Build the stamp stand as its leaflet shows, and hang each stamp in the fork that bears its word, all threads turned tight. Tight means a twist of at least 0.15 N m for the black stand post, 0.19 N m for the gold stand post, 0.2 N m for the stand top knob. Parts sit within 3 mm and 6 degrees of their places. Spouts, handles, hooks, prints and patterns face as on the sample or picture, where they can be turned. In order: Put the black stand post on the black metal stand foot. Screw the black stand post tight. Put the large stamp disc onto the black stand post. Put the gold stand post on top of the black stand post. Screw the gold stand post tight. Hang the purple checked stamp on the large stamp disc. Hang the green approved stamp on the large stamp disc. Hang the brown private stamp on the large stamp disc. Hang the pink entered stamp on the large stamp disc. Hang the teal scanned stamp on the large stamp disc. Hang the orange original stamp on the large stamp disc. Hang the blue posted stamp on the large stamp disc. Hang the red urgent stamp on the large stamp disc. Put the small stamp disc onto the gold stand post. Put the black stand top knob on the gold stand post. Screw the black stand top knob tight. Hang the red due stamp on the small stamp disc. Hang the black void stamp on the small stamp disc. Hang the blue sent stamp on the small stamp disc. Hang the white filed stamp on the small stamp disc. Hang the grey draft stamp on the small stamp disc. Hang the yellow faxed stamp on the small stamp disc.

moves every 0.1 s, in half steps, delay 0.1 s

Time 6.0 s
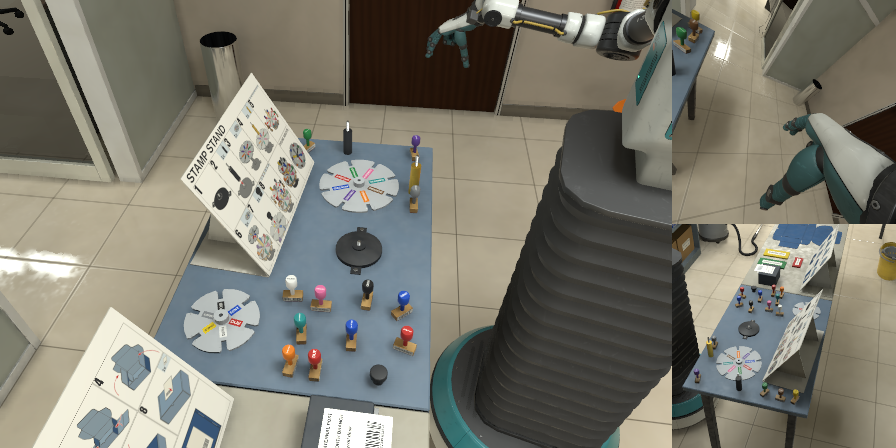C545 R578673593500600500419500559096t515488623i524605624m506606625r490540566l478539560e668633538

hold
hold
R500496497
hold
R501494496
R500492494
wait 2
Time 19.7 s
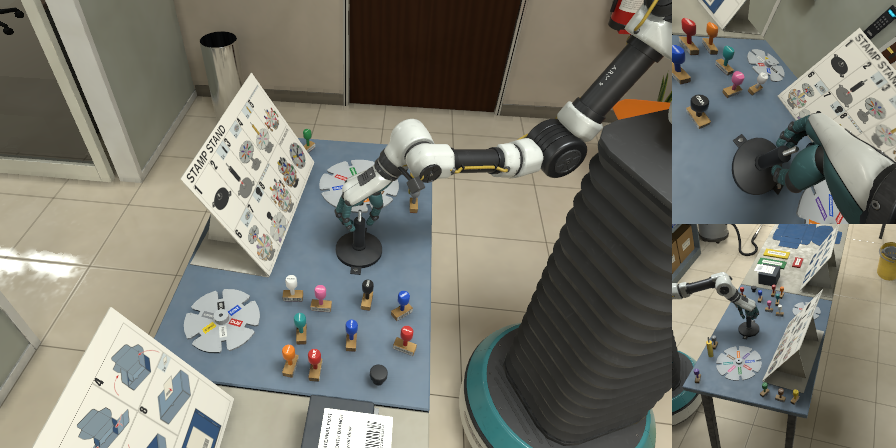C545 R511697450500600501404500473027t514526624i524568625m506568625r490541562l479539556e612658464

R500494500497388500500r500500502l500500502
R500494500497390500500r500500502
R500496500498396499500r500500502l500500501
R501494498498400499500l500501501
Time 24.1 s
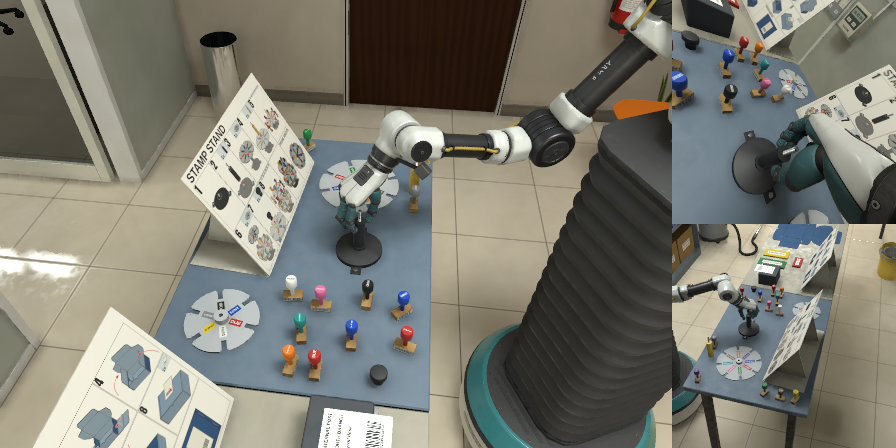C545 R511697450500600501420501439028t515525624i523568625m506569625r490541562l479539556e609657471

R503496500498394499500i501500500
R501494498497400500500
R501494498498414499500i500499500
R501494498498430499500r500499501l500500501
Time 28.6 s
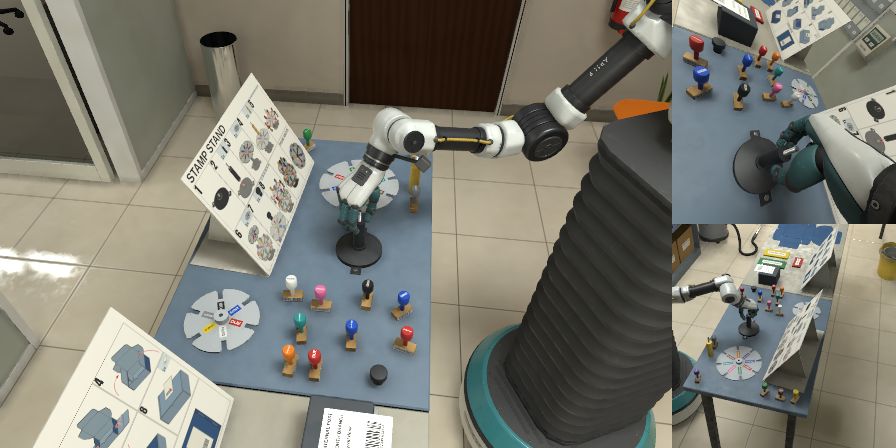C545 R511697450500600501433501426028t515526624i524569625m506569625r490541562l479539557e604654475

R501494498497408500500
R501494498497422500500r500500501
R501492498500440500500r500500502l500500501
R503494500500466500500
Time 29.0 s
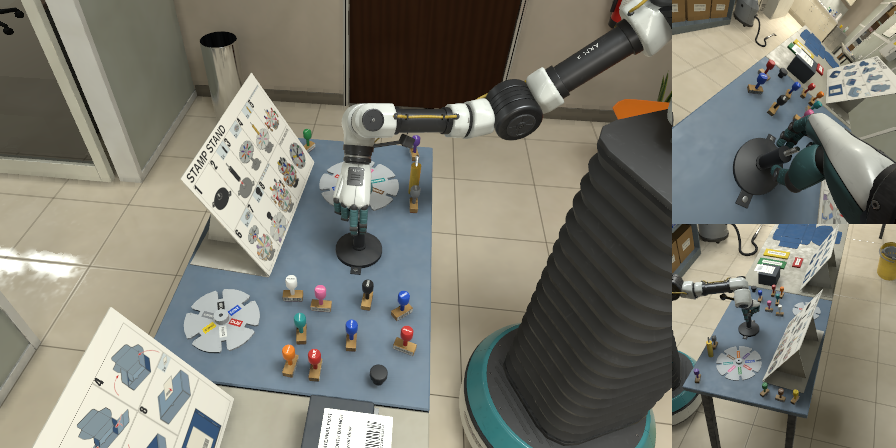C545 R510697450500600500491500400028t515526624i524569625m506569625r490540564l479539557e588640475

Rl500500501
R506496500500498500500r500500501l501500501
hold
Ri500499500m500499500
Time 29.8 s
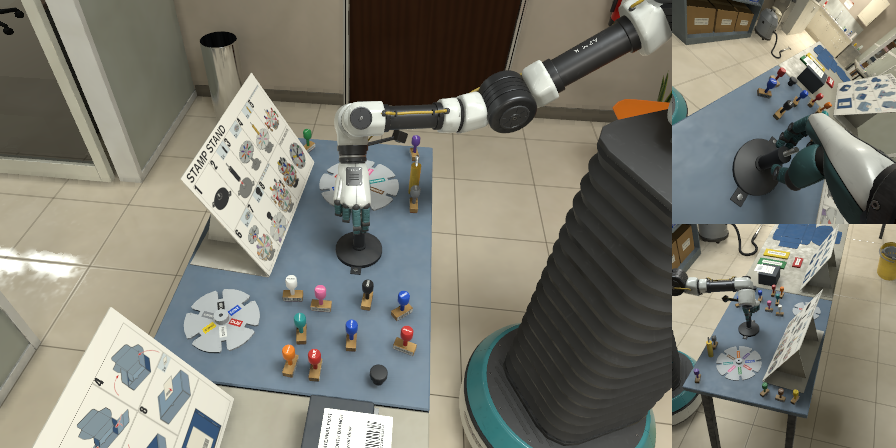C545 R510697450500600500496500400023t515528625i524566626m507566626r490540566l479539559e586637474

R504498501502588501500t501513496i499493498m499493497r500500498l500500499
R503498500500598500500t502524491i498488495m499486494r500500497l500500497
R501498498500606500500t503528488i497484494m499483493
R501496498500610500500r500500497l501500497
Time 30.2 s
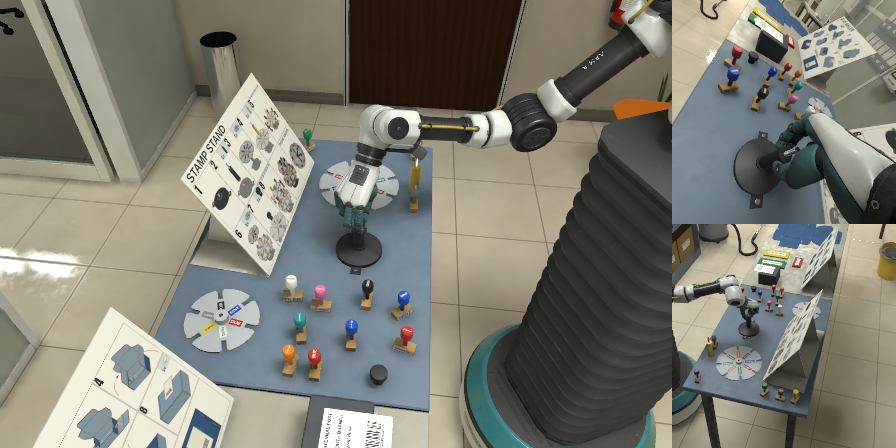C545 R511697450500600500443500418018t516532623i524564625m506566625r490540564l479539558e601652476

R501496498500610500500i497484495r500500497
R501496498502610501500r500500497l500501498
R503496500502610501500r500500497l500500498
R502496501503612500500t501526489l500500498
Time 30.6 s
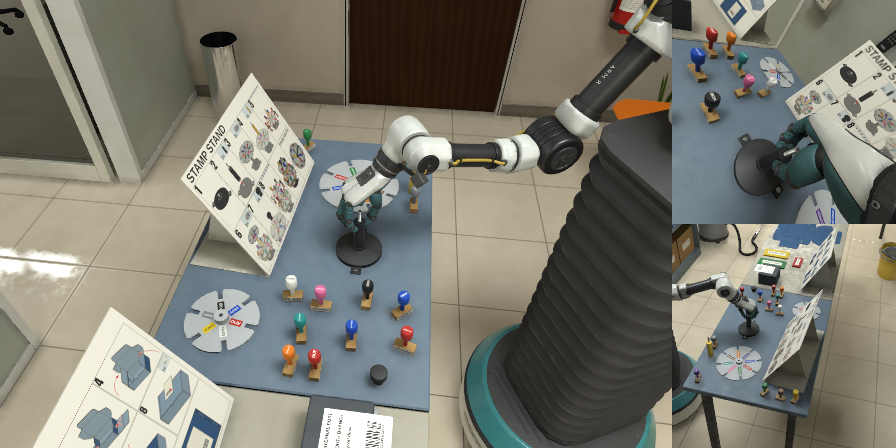C545 R511697449500600499402500479017t516533623i523564625m506565625r491540561l479540555e612658465

R502496501501612498500t501524490m500485494r499501498l500501498
R502498501503612500500t501523491i498485495m500486494
R502498501503610500500t500522491i498486495r500501498l500501499
R502498501503606500500t500522492i498487496m499487495r500501499l500501499
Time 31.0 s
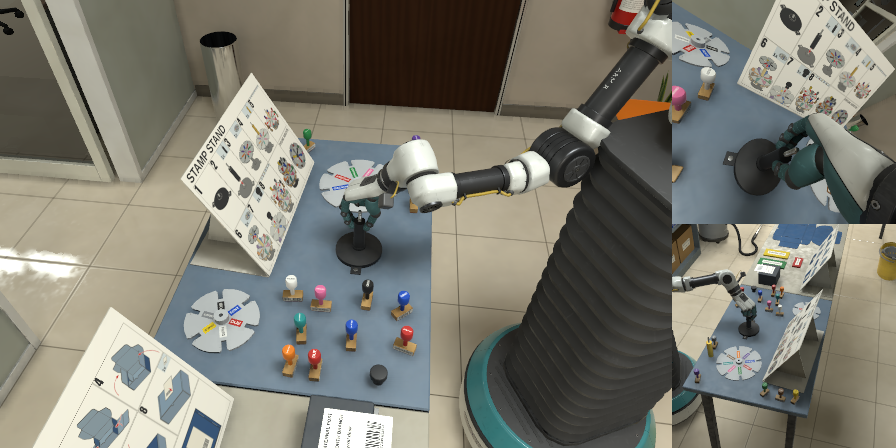C545 R510697449500600499415501552017t516532623i524564625m506565625r490541558l479541552e610655452

R502496501501596498500i498488496m499488495r500501499
R503496503500580500500t500522492r500501499
R504496501500550500500t500514496i499493498m500493498
R506496502500504500500t500503500i500499500m500499500r500499500
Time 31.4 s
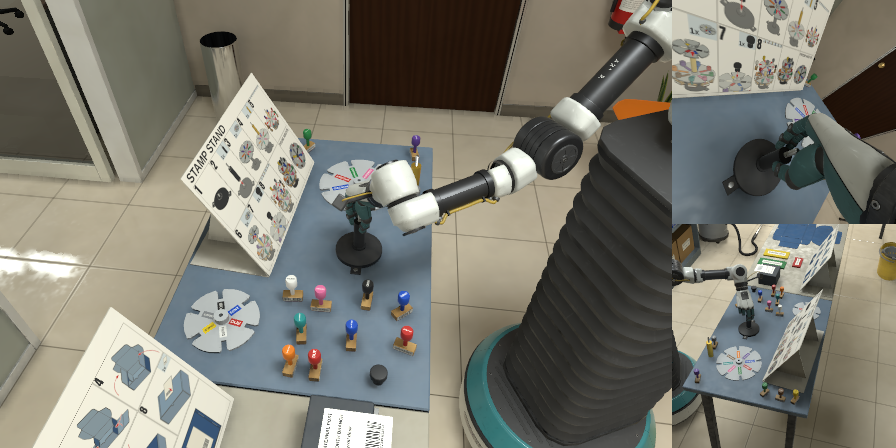C545 R510697449500600500464500593017t515531624i524563625m506565625r490542557l478542551e597642445

R506496502500460500500t501499500i500502500m500502500
R507498501500424500500t500497500i500504500m500504500
R507498501500404500500
R504498501500392500500i500502500m500501500
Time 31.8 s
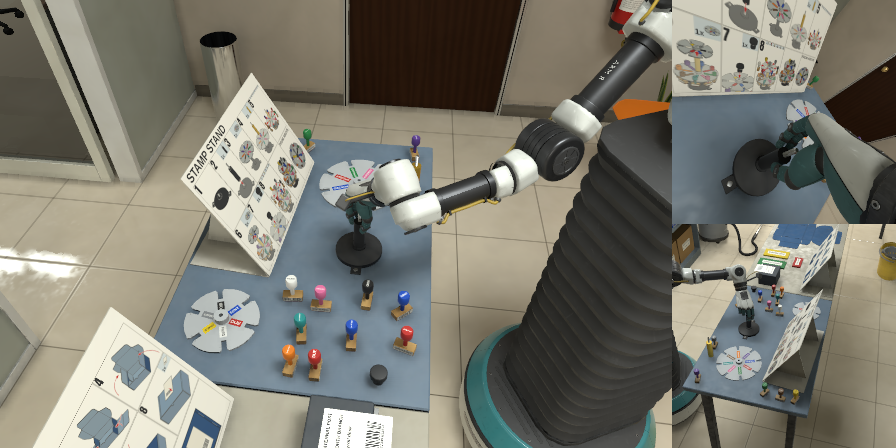C545 R510697449500600500449500586023t516529624i524566625m506567625r490541557l478542551e602647447

R502496501500390500500
R503496500500390500500
R503494500500390503500
R503494500499390502500t500498500r500500502l500499501
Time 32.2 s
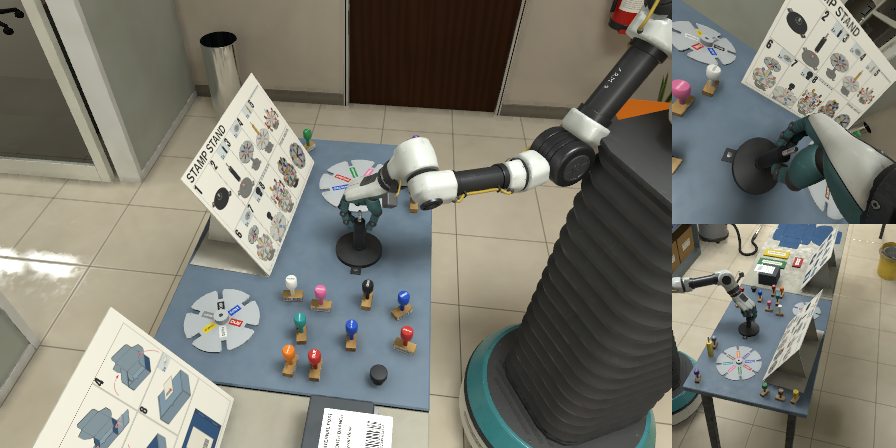C545 R511697450501600500404501529025t515528624i524568625m506568625r490541557l478542551e612657456

R502494501499388502500
R502496501499388502500l500500501
R500496500497390500500r500500501l500500501
R501496498498390499500
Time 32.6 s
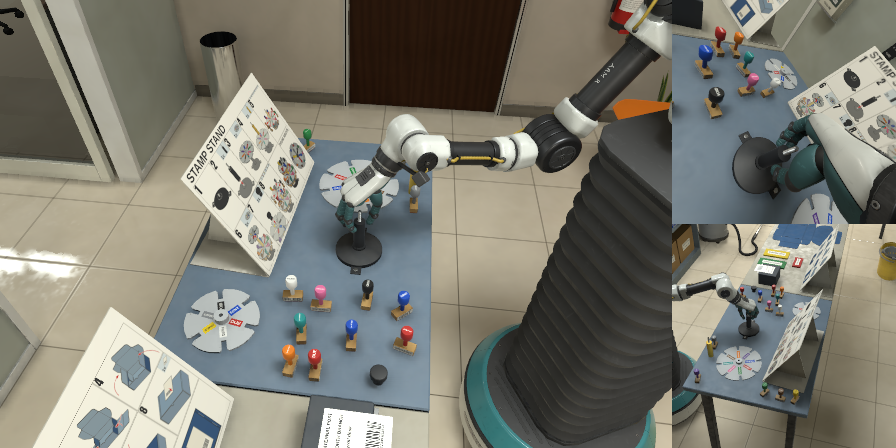C545 R511697450500600501410500456027t515526624i524568625m506568625r490541558l478541552e610658470

R501492498498392499500i499499500
R501494498497396500500
R500494500497406500500
R501494498498420499500
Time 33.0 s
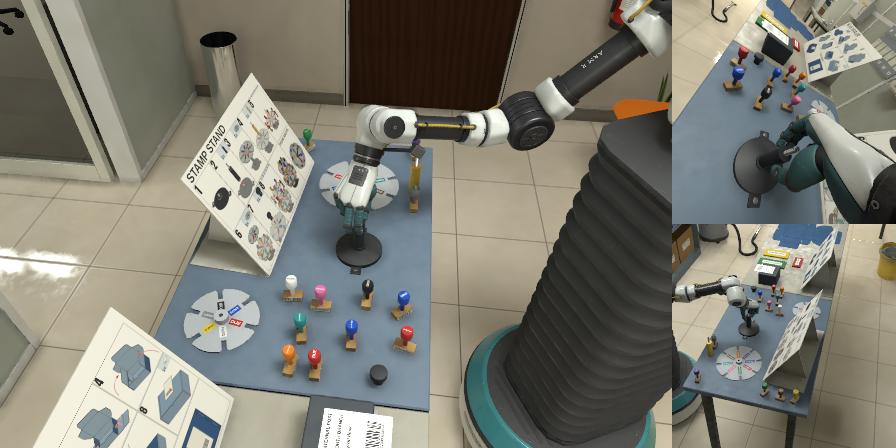C545 R510697450500600501463501407027t515526624i524568626m506568625r490541559l478541553e596648476

R503492500500440500500r500500501l501500501
R504494498500466500500
R506494500500488500500
hold
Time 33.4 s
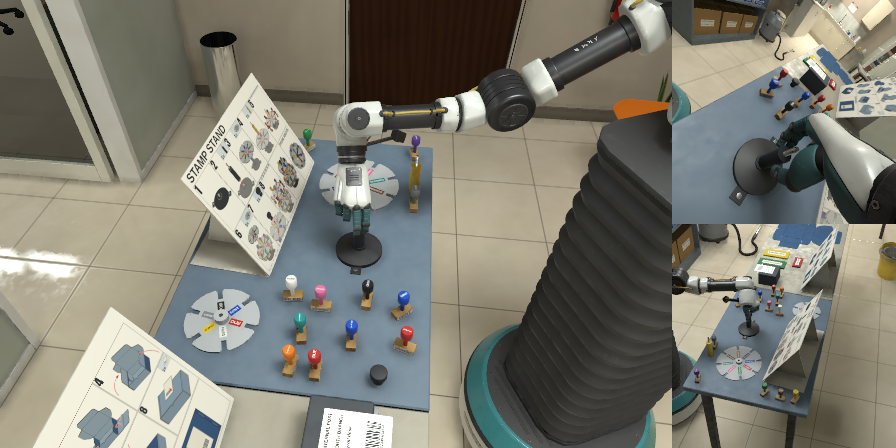C545 R510697450500600500505500400027t515526624i523568626m506568625r490541560l479541554e583634473

Ri500501500r500500502l500500502
Rr500500504
hold
R501498498500504500500t500504500i500495500m500495500r500500504l500498504
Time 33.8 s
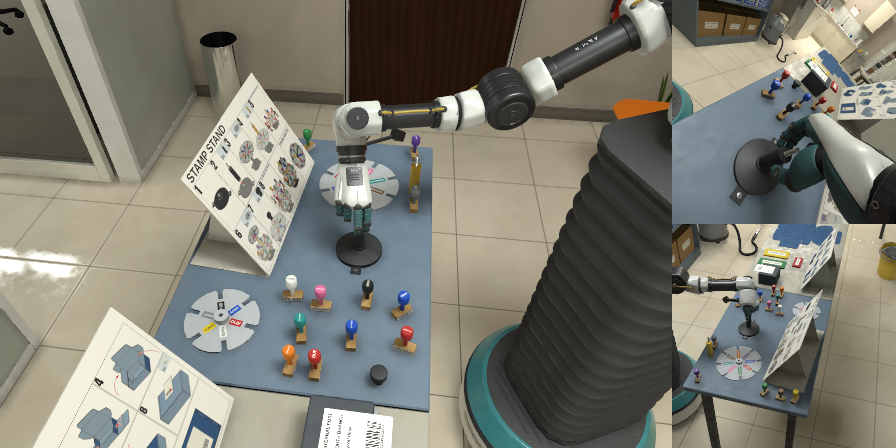C545 R510697450500600500506500400027t515526624i523568625m506568625r490540562l478541555e583633473

R503498500500522500500
R503496500500546500500i500495500m500498500
R504496501502568501500t500499500i500498499m500499499
R504496501502582501500t501511497i499493498m500492497r500500499l501500499
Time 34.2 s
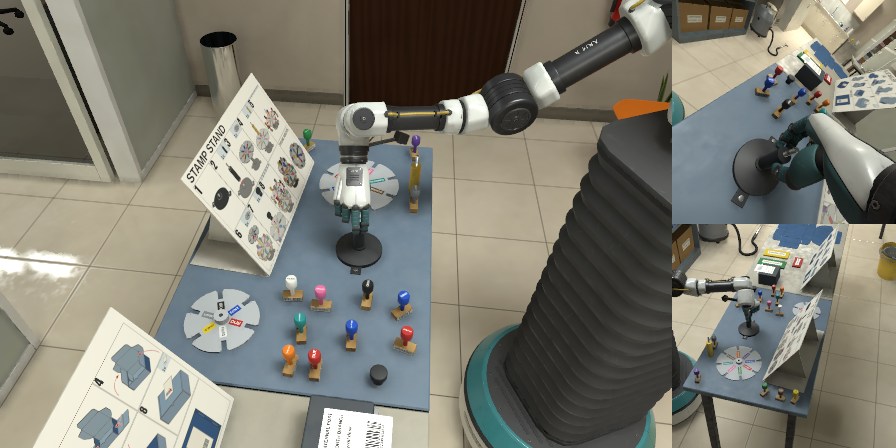C545 R510697450500600500492500400021t515529624i524565626m506566626r490540566l478539559e587639475

R506498500500594500500t502523492i498487495m500486494r500500497l501500497
R504498498500602500500t503529488i497483494m500483492
R504496498500608500500t503527489r500500497l501500497
R504496498502610501500r500500497
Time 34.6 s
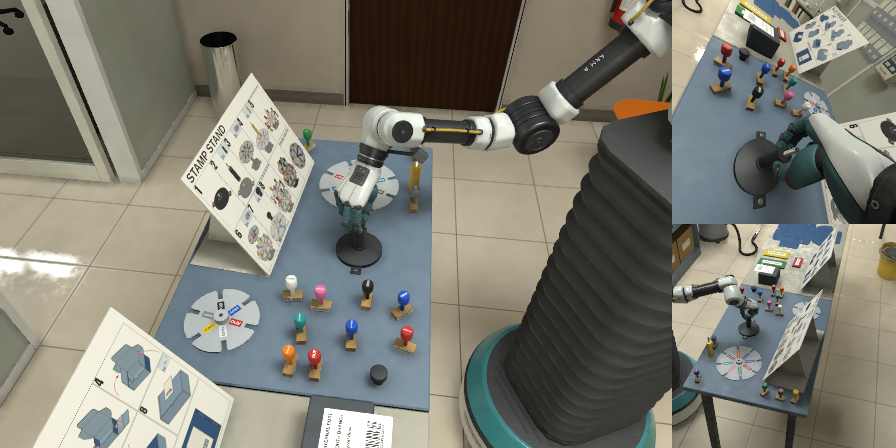C545 R511697450501600500435500424017t515532623i524564625m507565625r491540563l479539557e603653476

R501496498502610501500l501501498
R501496498502612501500r499500497l500500498
R501496498502612501500t503526489m498484493l500500498
R501496498502612501500r500501497l500500498
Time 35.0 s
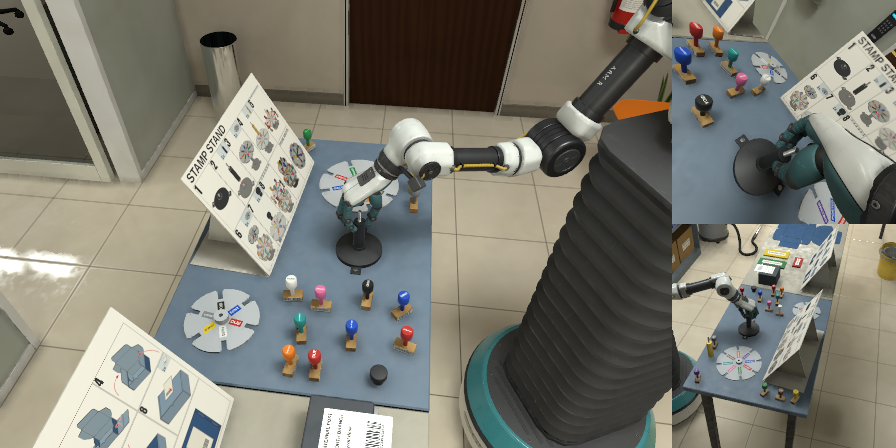C545 R511697449500600500401500489017t516532623i524564625m507565625r490540560l479539554e613659464

R501496498501610498500
R502496501501610498500t502525490i498485495m500485494r500501498l500501499
R502496501502608501500
R502498501502604501500
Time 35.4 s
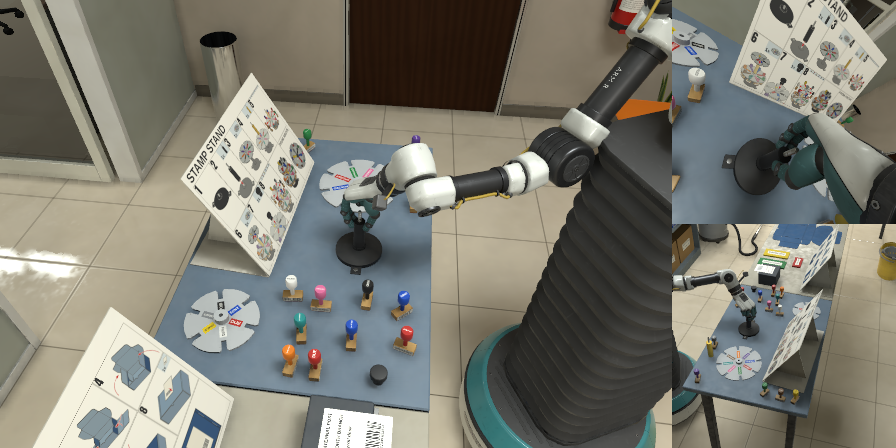C545 R510697449501600499420501560017t517532623i524564625m505564625r490541557l479540552e609653451

R502496501502590501500t500524491i498486496m501488495r499501499l500501499
R502496501500568500500t500520493i498489497m500490496r500501499
R503496500500526500500t500509498i499495499m500496499
R504498501500480500500t501500500i500501500m499500500r500499501l500499501
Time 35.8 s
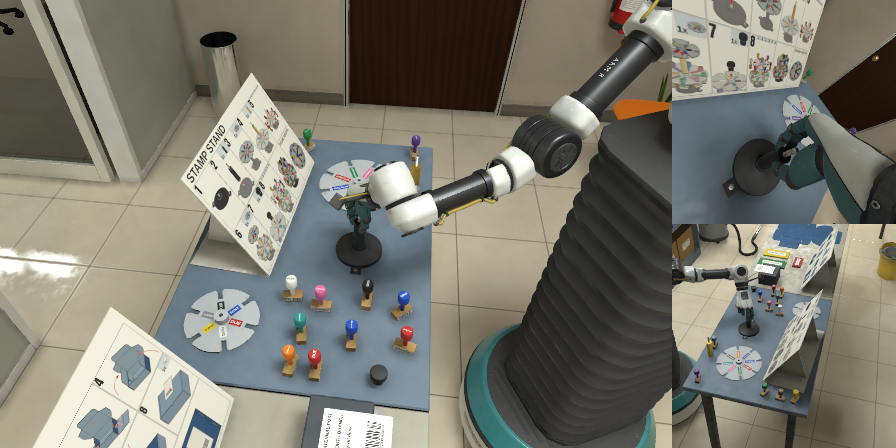C545 R510697449500600500469500595017t516531624i524563625m506564625r490542556l478541551e596641445

R504498501500438500500t501498500i500503500m500503500
R506498500500414500500t500497500i500505500m500504500
R504496501500398500500
R503496500500390500500i500501500
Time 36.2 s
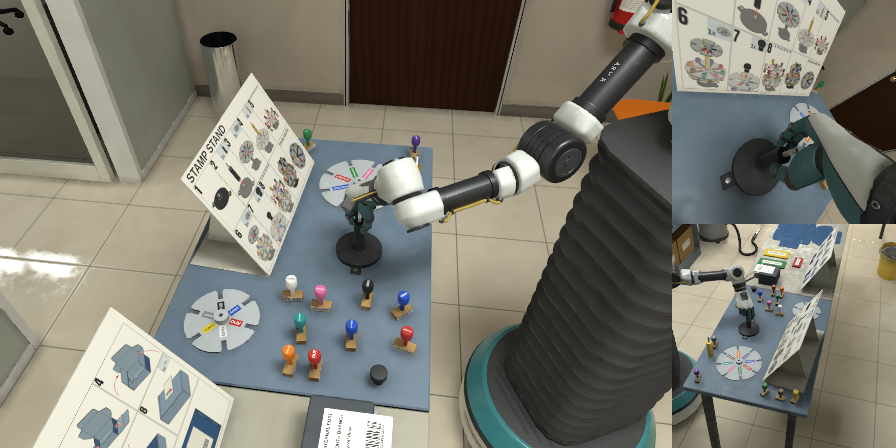C545 R511697449501600500441500581024t518528624i524567625m505567625r490541557l478540552e604648448

R503496500500390503500t499498500r500500503l501500502
R503496500500390503500t498498500m501501500r500499504l501499505
R503496500499390502500i499500500r500498504
R501494498499388502500r500499503l500500503
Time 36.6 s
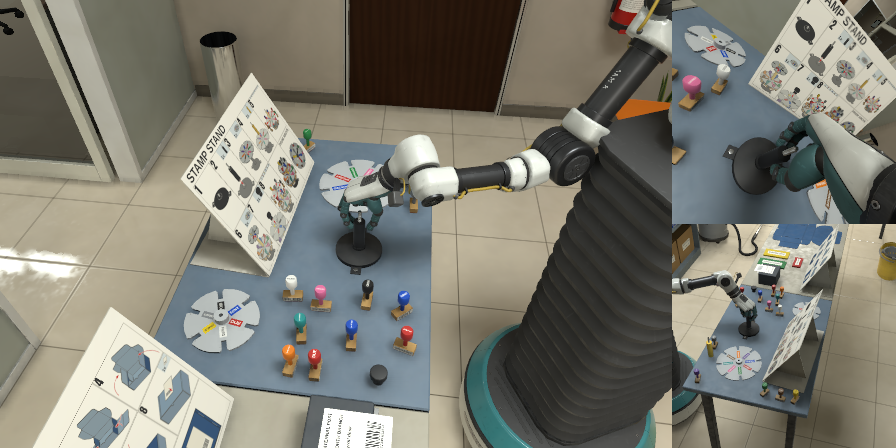C545 R511697450500600501402500520027t516526624i524568626m506568626r490540560l479539554e613658458

R503496500500388500500r500500502l500500502
R503496500500388500500
R500496500498390499500r500501501
R500494500498390499500r500501501
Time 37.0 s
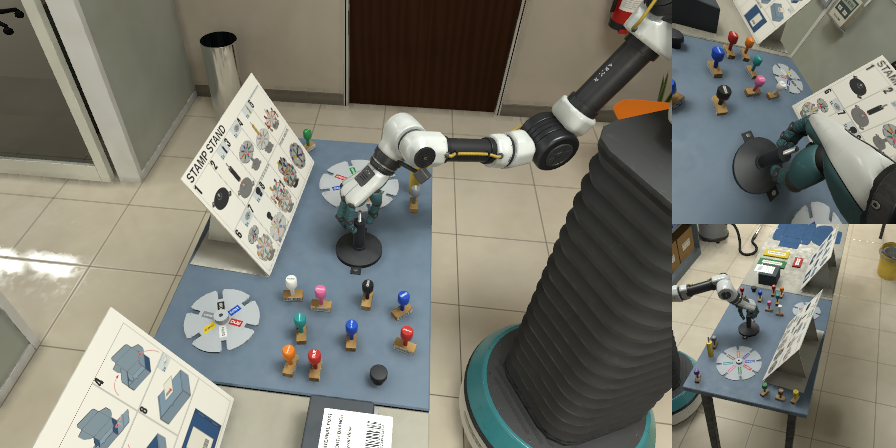C545 R511697450500600501415501447028t515525624i523569626m506569626r490540563l478539558e609657471

R500494500498394499500i501500500
R501494498497400500500r500500501
R501494498498414499500
R501494498498430499500
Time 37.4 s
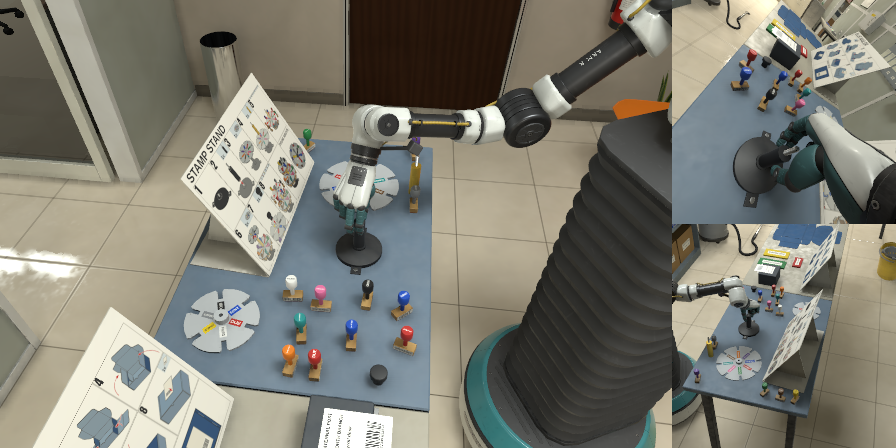C545 R510697450500600501471501404028t515525624i524569626m506569626r490540564l478539558e594645476

R504494498498454499500i499500500r500500501l500500501
R506494500500478500500
hold
hold
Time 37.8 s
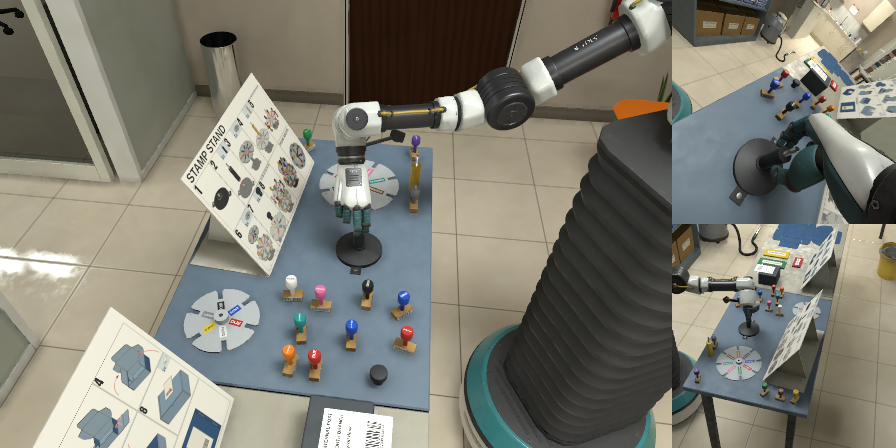C545 R510697450500600500506500400028t515525624i524569626m506569626r490540565l478539559e583633473

hold
hold
R501496498500504500500i500498500m500498500
R501496498500522500500t500504500i500494500m500494500
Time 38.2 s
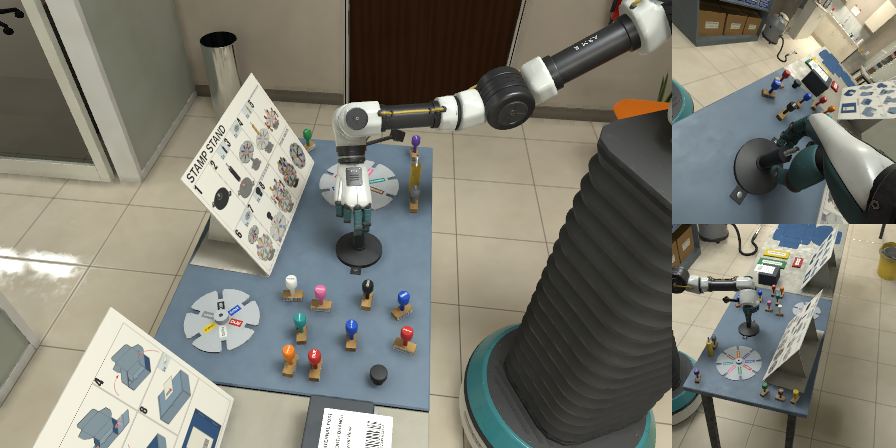C545 R510697450500600500506500400028t515525624i523569626m506569626r490540565l478539559e583633472

R504496498500542500500
R506498500500564500500t500504500i500500499m500498499
R504498501500580500500t500503500m500500499
R504498501500594500500t500507498i499493498m500493497
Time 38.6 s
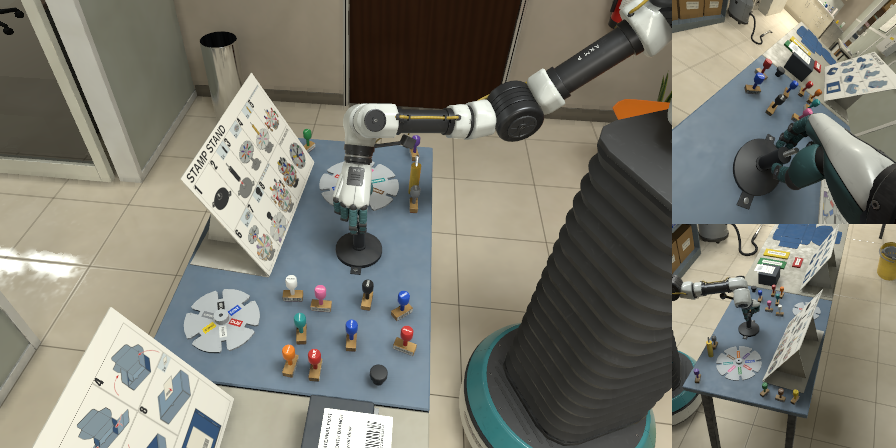C545 R510697450500600500474500403022t515529624i524566625m506566626r490540565l478539559e591643475

R504496498500604500500t501518494i498486497m499487496r500500498l501501498
R504496495502608501500t503528489i498481495m499482493r500500497
R504496498502610501500t504528488r500500497l501501497
R504496498502610501500i497483494r500500497
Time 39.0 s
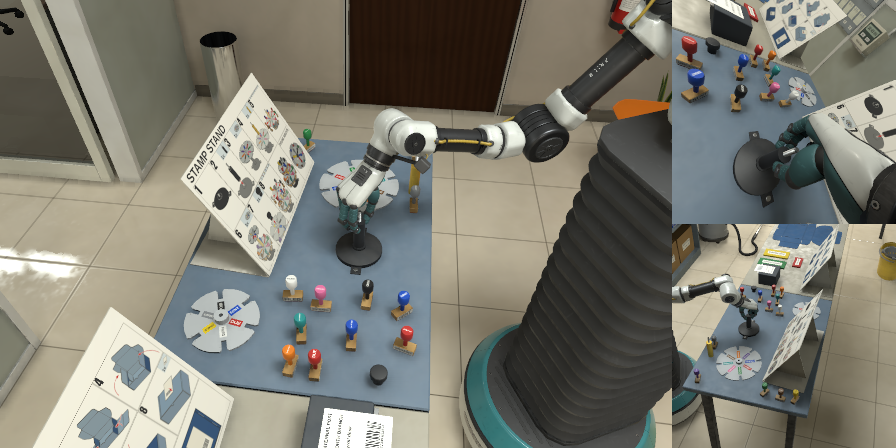C545 R511697450500600500418500443017t515531624i524564625m506564625r490540563l479540557e606655474

R504496498500612500500t504526489r500500497l500500498
R503498497500610500500t503524491i497485495m500485494r500500497l500500498
R501498498503610500500t503521492i498486495m500487494r500500497l500500498
R501498498504610498500t502519493i498487496m499488495r500501497l500501498
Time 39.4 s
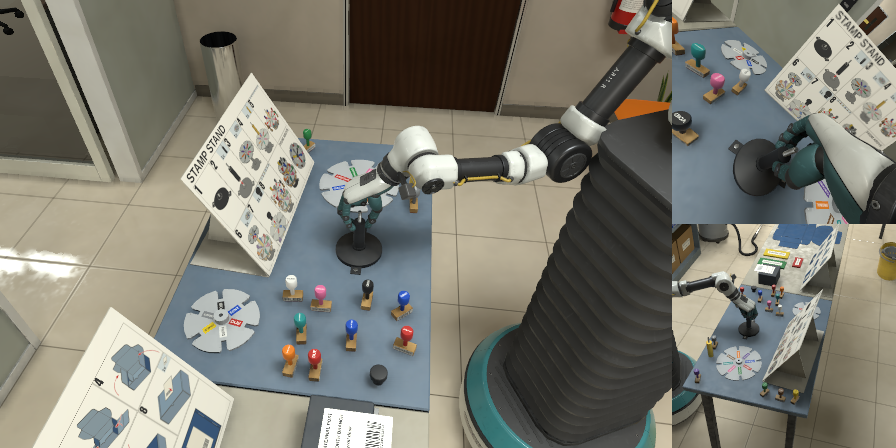C545 R511697449500600499401500515017t515531624i524564626m507564625r490540560l479540554e614658461

R501498498501612498500t502516495i498489497m499490496l500501498
R501498498500608500500t501515495i498490497l500501498
R501498498500606500500m500491497r499501499
R501496498501590498500t502516495
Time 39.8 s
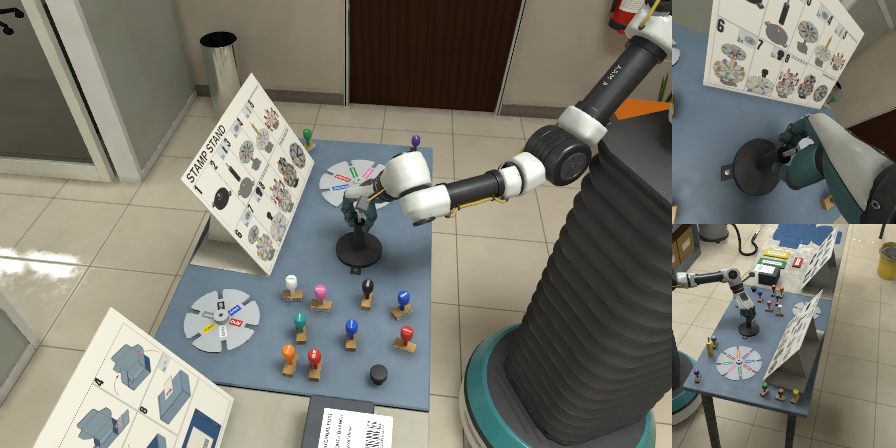C545 R510697449500600500438500578018t515530624i525563625m506564625r490541557l478541552e606651449

R501496498501570498500i498491497r500501499
R503496500500530500500t501508498i499496499m500496498
R504496498500486500500t500499500i500501500m500501500r500499500
R506498500500442500500t500498500i500503500m500503500r500499501
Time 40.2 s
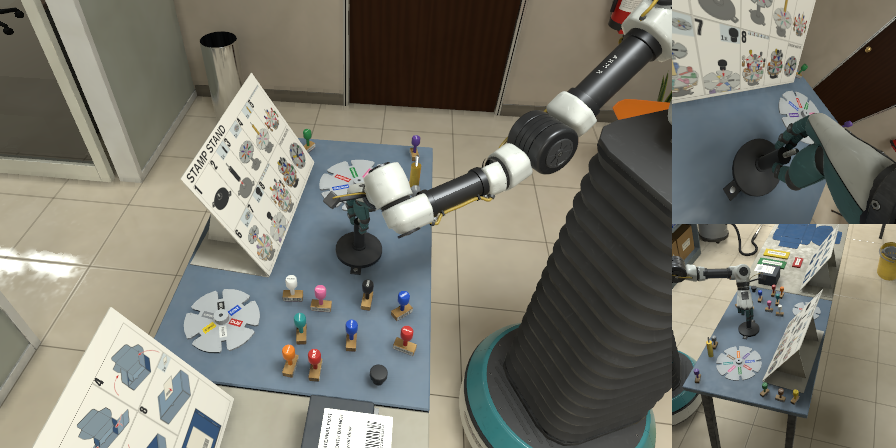C545 R510697449500600500470500595019t515529624i525563625m507564625r490542556l478542551e595639445

R506498500500414500500t500496500i500504500m500504500
R504496501499400502500t500497500i500503500
R503496500500394503500t500499500m500502500
R503496500500390503500i500502500r500500501l500499501
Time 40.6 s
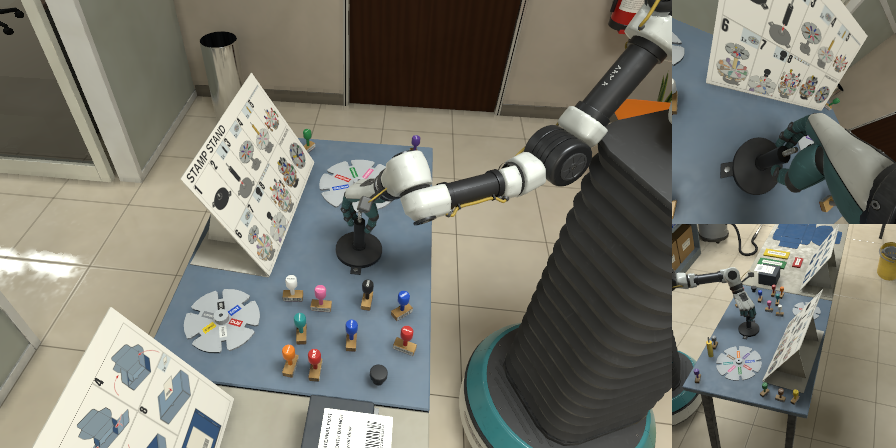C545 R511697449501600500423501563027t515526624i525568625m507568626r490541557l478542551e607651449

R503496500502390501500t500499500i499501500r500499504
R502494501500388500500t500499500l501498505
R502496501500388500500r500500506l500499504
R502496501499390502500
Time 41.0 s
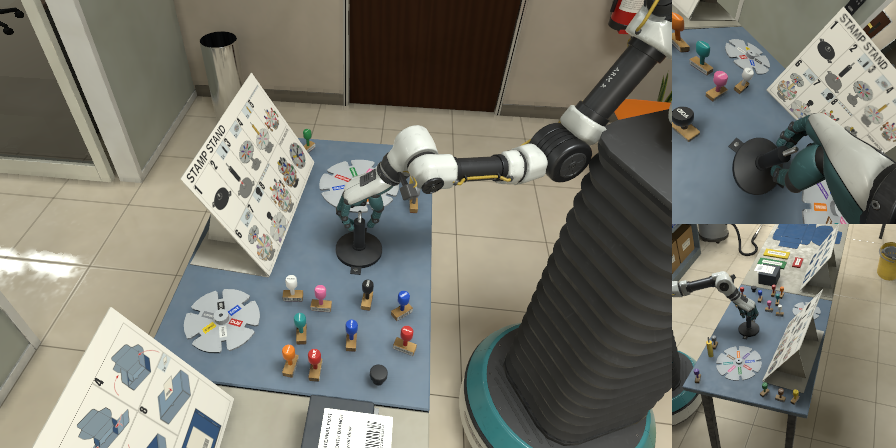C545 R511697450500600501400500493028t515525624i524569625m507569626r490540561l479540555e613658461

R503498500500390500500r500501503l500500502
R501496498500390500500r500500502
R501496498498390499500l501500502
R500494500498394499500
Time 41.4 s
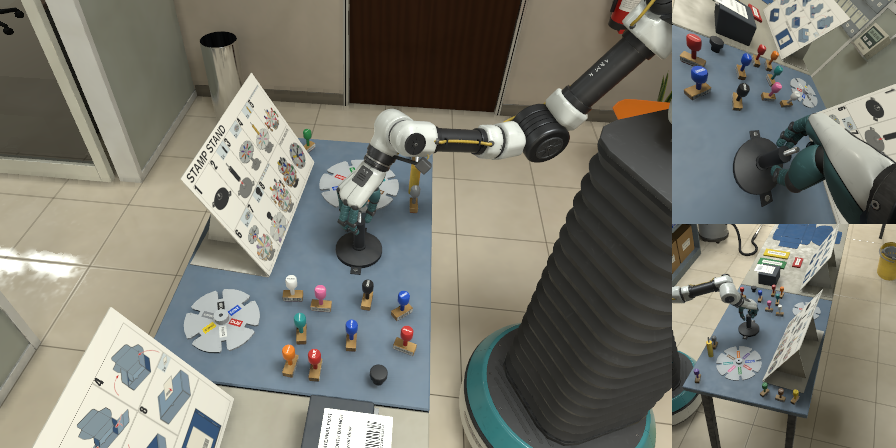C545 R511698450499600501432500427028t515525624i524569625m507569626r490540565l478539557e606655474

R502494501498400499500l500500502
R502494501498412499500
R502494501498428499500
R503494500500452500500
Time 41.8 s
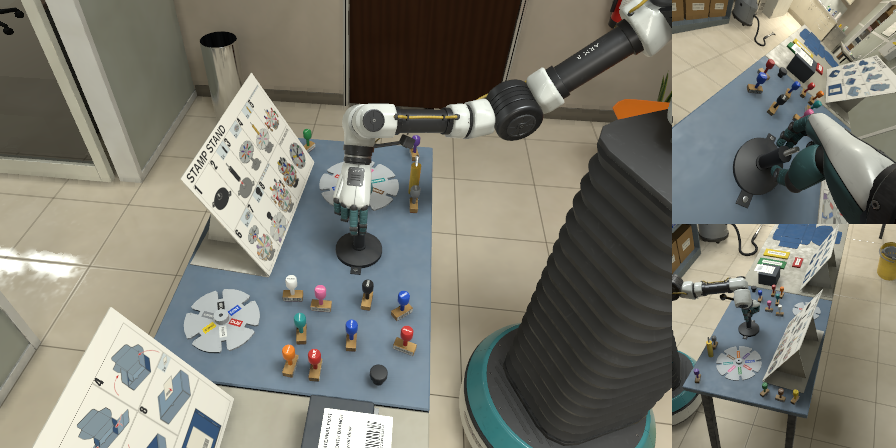C545 R510697450500600500490500400028t515525624i524569625m507569626r490540566l478539559e590642475

R504494498500476500500
hold
hold
hold
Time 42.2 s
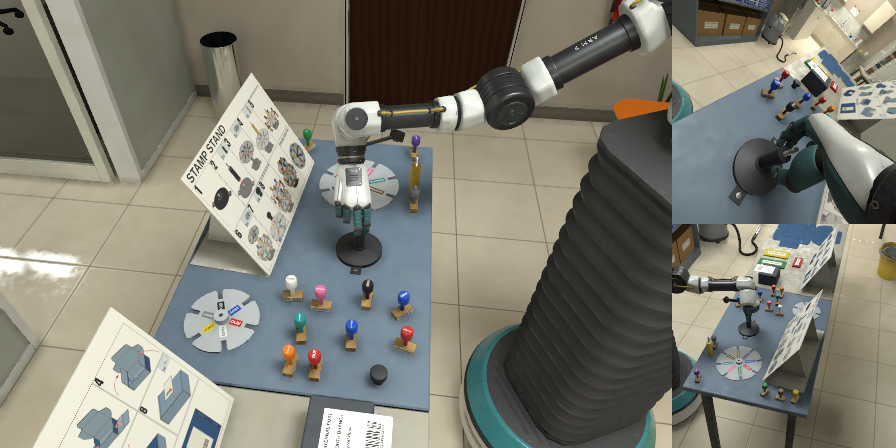C545 R510697450500600499506499400028t515525624i524569625m507569626r490540566l478539560e583633473

hold
hold
R504498498500520500500t500504501i500495500m500494500
R504498498500544500500
R506498500500568500500t500504500i500494500m500495500
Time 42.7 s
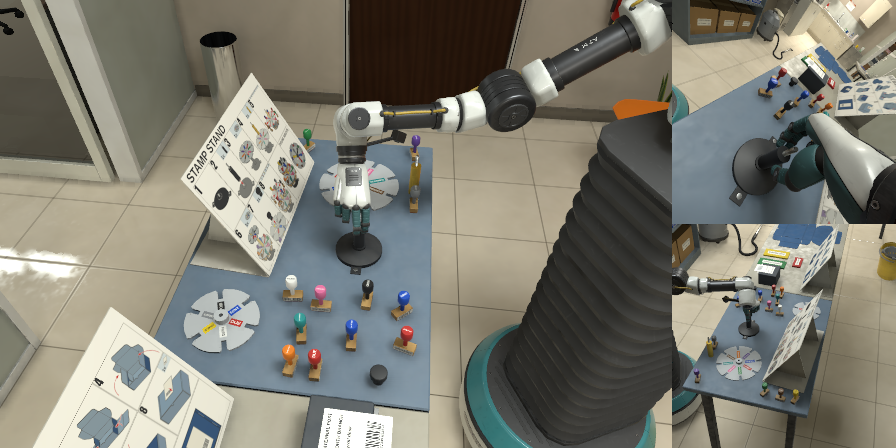C545 R510697450500600500498500400024t515527625i524566626m507566626r490540566l478539560e584635473

R504496501502580501500t500503499i499498500m499497499
R506496500500592500500t501513496i499494498m499492497r500500498l501500498
R503498500500604500500t502521492i498489496m499487494r500500497
R503498500500610500500t503523491i498487495m499485493l501500497
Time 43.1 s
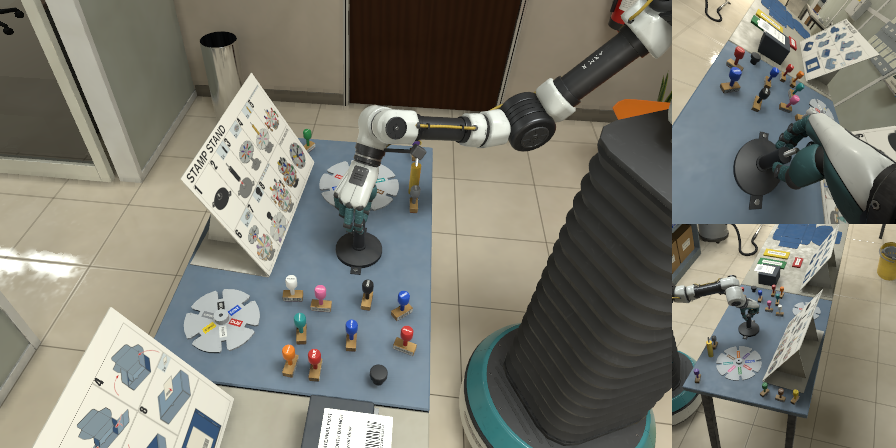C545 R511697450500600500445500417019t515531624i524564626m506566626r490540565l479539558e599650477

R503496500502612501500t503525491i498485495m499483493r500500497
R503496500502610501500t503527489i497484494m500482492r500500497l500500498
R501496498502612501500r500500497l500500498
R501496498502612501500t502525490i497485495m500484493r500500497l500500498
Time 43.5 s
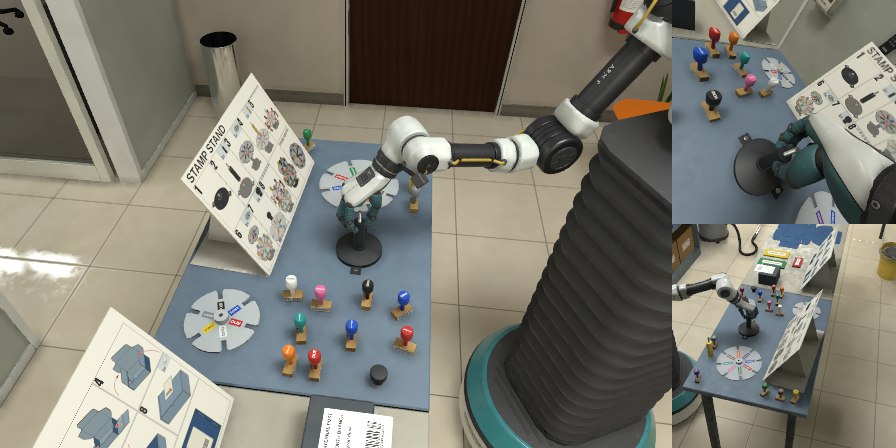C545 R511697449500600499403500477017t516532624i524564625m507565626r490540561l479540556e611658468

R503496500501610498500t502523491i498486495l500501498
R503496500501610498500t501522492i498487496m498485494r500501497l500501498
R501496498503610500500t501519494i498489497m498487495l500501498
R503496500503610500500t501518494m499487495l500501498
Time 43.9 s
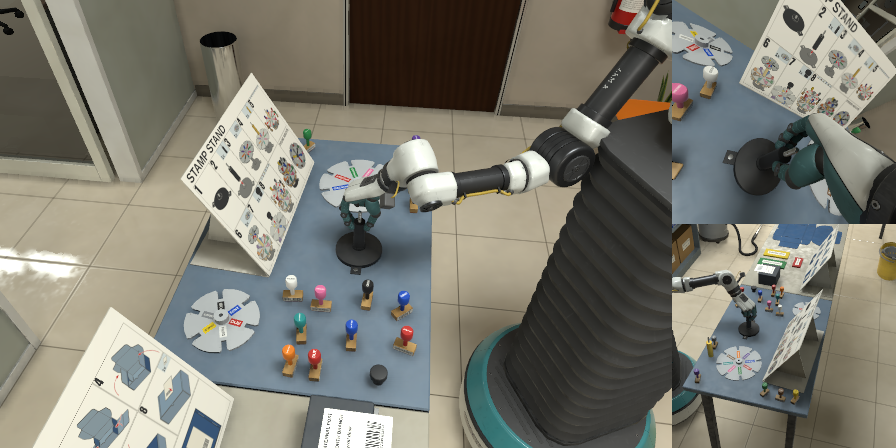C545 R511697449500600499413501550017t516532624i525563625m506565626r491541558l479540553e612656454

R502496501502606501500t501517494m500488495r499501499
R502496501500592500500t500515495i498491497m500490496l500501499
R503496500500572500500t500514495i498492497
R504496501500530500500t500507498i499497499m500496498
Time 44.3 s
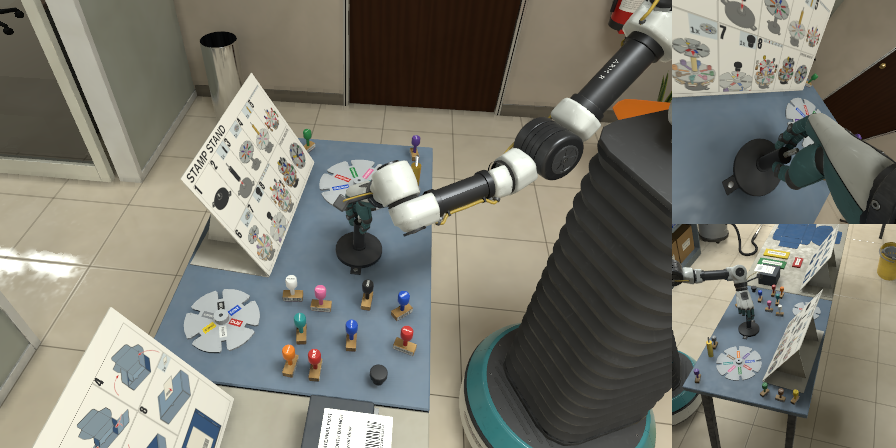C545 R510697449500600500463500593018t515531624i525563625m506564626r490541556l478542551e599644446

R504496501500484500500t501500500i500501500m500501500r501499500l500499500
R506496500500442500500t501498500i500503500m500503500
R506496500500416500500t500497500i500505500m500505500
R504496501500398500500t499497500
